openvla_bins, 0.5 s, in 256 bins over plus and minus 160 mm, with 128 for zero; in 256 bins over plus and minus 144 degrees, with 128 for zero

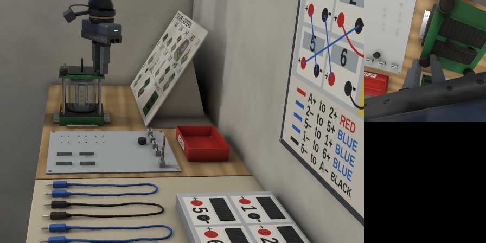R -211 -138 1407, -7 95 32, -70 -27 66, 20. Base. Camera 1283, 7 -95 -31

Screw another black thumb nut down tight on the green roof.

128 128 128 129 120 125 82 128 128 128
